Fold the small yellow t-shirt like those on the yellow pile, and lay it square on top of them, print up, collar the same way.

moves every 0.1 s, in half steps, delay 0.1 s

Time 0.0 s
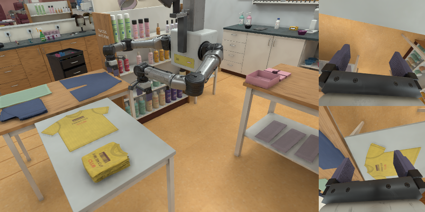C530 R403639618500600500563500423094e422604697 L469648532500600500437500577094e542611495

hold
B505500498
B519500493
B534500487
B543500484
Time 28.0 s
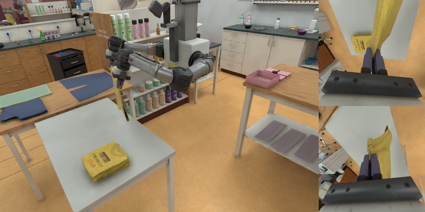C530 R405619601468594488589534531003e408601683 L437619510468594489589534531006e523598482

hold
hold
hold
R491508496 L489506495500500502500
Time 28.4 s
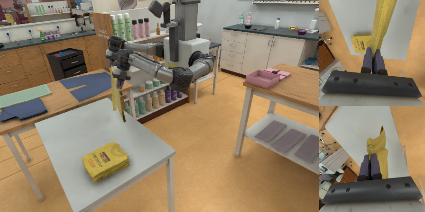C530 R405619601468594488589534531003e408601683 L437619510468594489589533532006e523598483

R481514492500502502500 L479514491499500504500
R475518490499502504500 L474520490
R474518490 L474518490499500504500
R474520490499500504500 L475520492
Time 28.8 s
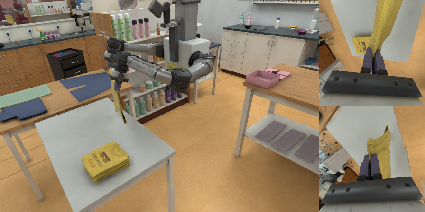C530 R402622599467594488588535531003e408602682 L433622508467594489588535531006e522600483

R475520490 L475520490497500503500
R475522490499500504500 L474520490
R474522490 L474520490499500504500
R474522490499500504500 L473522492
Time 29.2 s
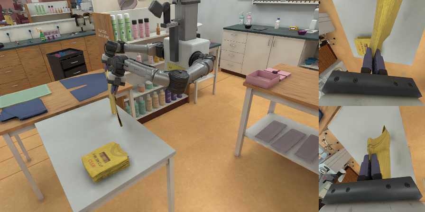C530 R396626597465593488588537531003e407605681 L428626507465593488588537531006e519602485

R473522492 L474522490499500504500
R473522492499500504500 L473522492
R472522490 L474522490497500503500
R474522490499500504500 L472524490
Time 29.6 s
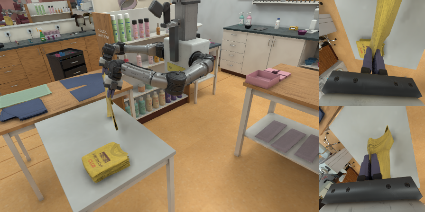C530 R390631595463592487587539531003e407607680 L421631505463592487587539531006e515605487

R474524490 L472524490499500504500
R474524490497502503500 L474524490
R472524490497502503500 L474524490499500504500e483506511
R472524490499500504500 L471524492e485504511
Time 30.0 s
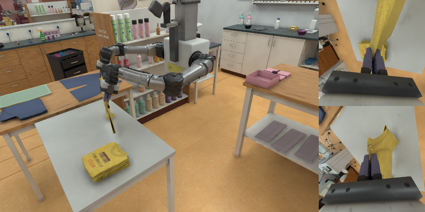C530 R385636593461591487586541530003e407609679 L416636503461591487586541530006e513607489

R474524490 L472524490497500503500
R472524490499500504500 L472524490
R471526492 L474526490499500504500
R473526492497500503500 L471526492499500504500
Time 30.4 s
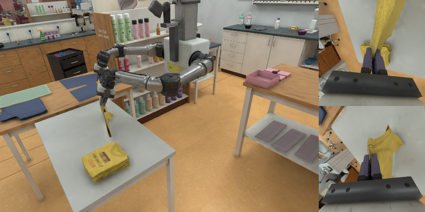C530 R379641591459590486585543530003e407611677 L410641501460590486585543530006e509609491

R474526490497500503500 L472528490
R472526490499500504500 L471526492497500503500
R470528489499500504500 L472528488
R472528490e498504489 L472528490499500504500
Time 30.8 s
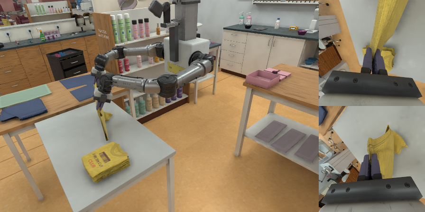C530 R373646589458589486584545530003e406614676 L405646499457589485584545529006e505612495

R471528492499500504500 L472528490499500504500
R469526491 L471526492
R471530492499500504500 L472528490499500504500
R472528490497500503500 L472530490
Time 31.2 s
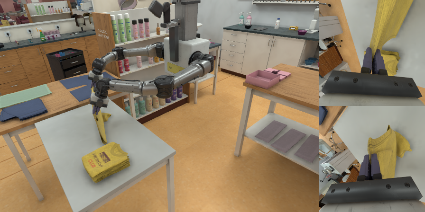C530 R367652587456589485584546530003e406616674 L399652497456588485583547529006e501615499

R470530489497500503500 L472530488497500503500
R469530491499500504500 L469528491
R469530491499500504500 L470530489499500504500
R470530489499500504500 L470532489499500504500
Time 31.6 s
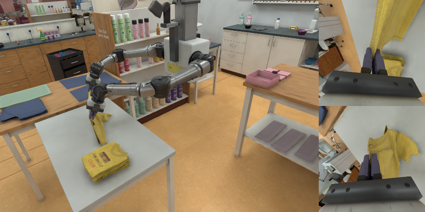C530 R361659585454587484582549529003e406619671 L392658494454587484582549529006e496618505

R473530492 L472530490
R482520496 L481518494
R492506498
hold
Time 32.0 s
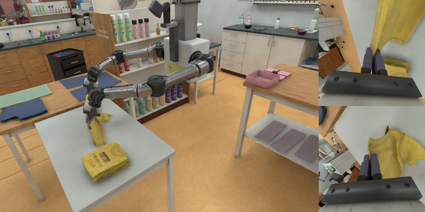C530 R356664583453587484582550529003e406621668 L388663493453587484582550529006e490620513

hold
R500498500500500502500
hold
R500500502
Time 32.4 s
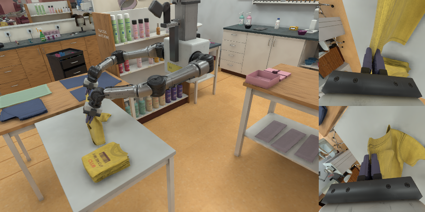C530 R356663583452586484581550529003e406621667 L388663493453587484582550529006e490620513

hold
hold
hold
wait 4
R502500500 L502500500500500502500
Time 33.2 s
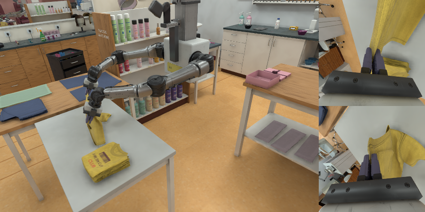C530 R356664583452586484581550529003e406621668 L388663493453587484582550529006e490620513

R508504502 L507504504
R517508506498502502500 L517510506
R523512507 L523514509
R523512509 L526514510500500502500
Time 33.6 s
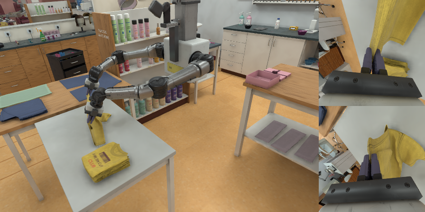C530 R359665584452586483581551528003e406622669 L390665493452586483581551529006e493621510

R523514509500500502500 L525514510
R523514509 L525514508500500502500e530506468
R523516507 L525518510
R525518510500500502500 L525518510
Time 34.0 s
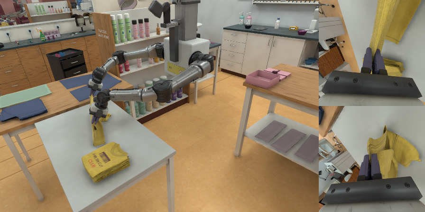C530 R364667586451585483581552528003e407623672 L395668496451585483581552528006e499624503

R525520510 L525520510500500502500
R525520510 L525520510
R527522508 L527522508
R527524508500500502500 L525522508
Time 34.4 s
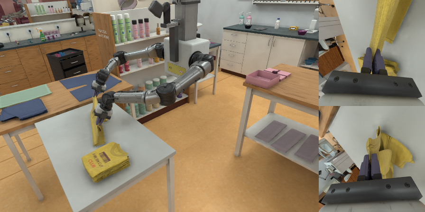C530 R369672587450585483580553528003e408625675 L400672498450585483580553528006e504626498

R525524510 L525524508
R523524509 L525524510500500502500
R523524509e504506511 L523524509
R523524507500500502500e502502509 L523524507500500502500
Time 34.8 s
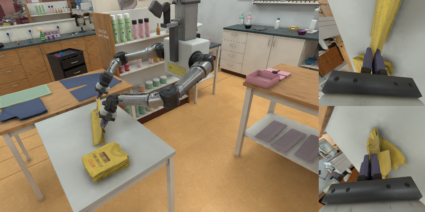C530 R374677589450585483580553528003e409627678 L406677499449584482580554528006e509629495

R523524507 L521526507
R521526507500500502500 L521526507500500502500
R521526507498500502500 L521526507
R521528507498500502500 L521528507498500502500
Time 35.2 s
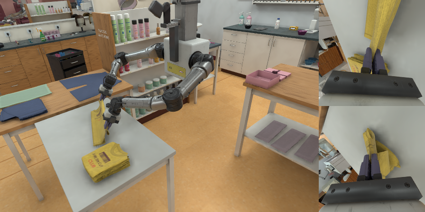C530 R379682591449584482579554527003e409629679 L410682501448584482579555528006e513632492

R519528508500500502500 L521528507
R519528508500500502500 L519528506500500502500
R517526506500500502500 L517526506
R517526506499500504500 L517526506500500502500
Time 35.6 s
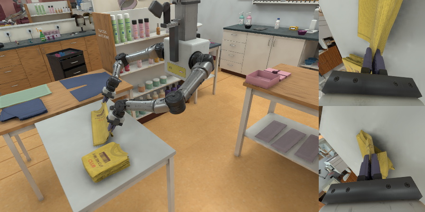C530 R383688592448583481579555527003e410632681 L414688502448583482578556528006e516636491

R517526506 L515524505
R515526505 L515526505500500502500e511508496
R513524505 L513526505
R514524503500500502500 L513524505
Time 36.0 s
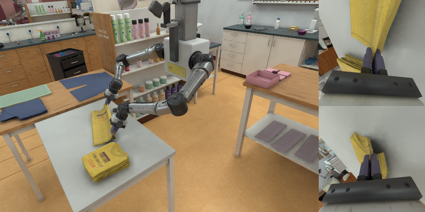C530 R386694594447582481578557527003e412635681 L418694504446582481578557527006e520639490

R512522503 L513524505
R511524505 L513522505500500502500
R511524505 L512524503
R509522504500500502500 L510522502
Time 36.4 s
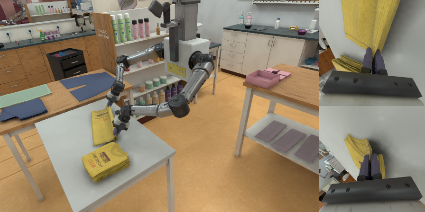C530 R388698594446582481577557527003e412637682 L420698504446582481577557527006e521641490

R506514501 L506514501
hold
hold
hold
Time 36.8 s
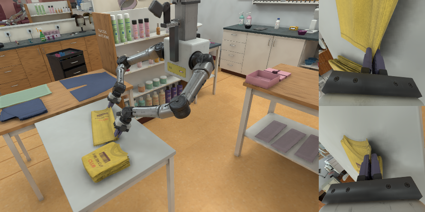C530 R390700594445582481577558527003e413639682 L421700505446582481577558527006e522643490

hold
R507500504499500504500 L507500504497500503500
R515502505497500505500 L513502505496500507500
R519504506496500507500 L519504506496500507500
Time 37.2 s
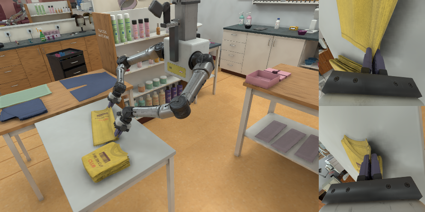C530 R390700595444581481576559526003e413639682 L422700505444581480576559527006e523643490

R519504508498500508500 L517502506498500508500
R517502508498500508500 L516502503498500508500
R513502505498500508500 L514504503496500507500
R513504505498500508500 L515504505496500507500
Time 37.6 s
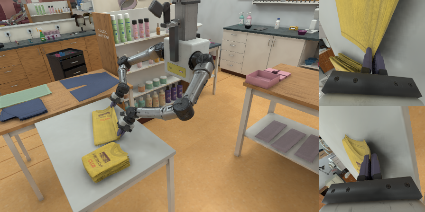C530 R394701596440577479573564525003e414641684 L426701506439577479572564525006e528646488

R515504505496500507500 L515504505496500507500
R515504505496500507500 L513504505498500508500
R513504505496500507500 L511504505498500508500
R512506503498500508500 L512504503498500508500
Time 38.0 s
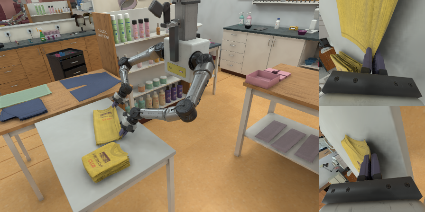C530 R397702597436574477570568524003e415642685 L428702507436573477569568524006e531647488

R509506504498500508500 L512506503496500507500
R508504502
hold
hold
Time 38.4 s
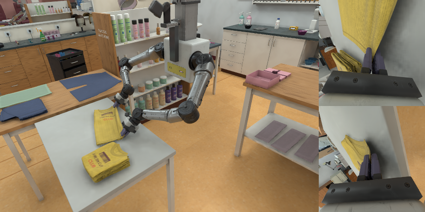C530 R399703598433571477567571523003e416644685 L430703508433570476567571523006e534650488

hold
hold
hold
hold
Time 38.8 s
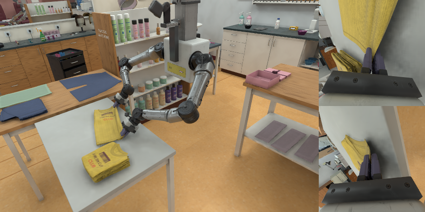C530 R399702598433571477567571523003e416644685 L430703508433570476567571523006e534650488

R494486499500500498500 L496486499500500498500
R489472495501500496500 L491472496503500497500
R485462495501500496500e489474502 L485462495503500495500
R485464495503500495500e488474497 L485464493502500492500
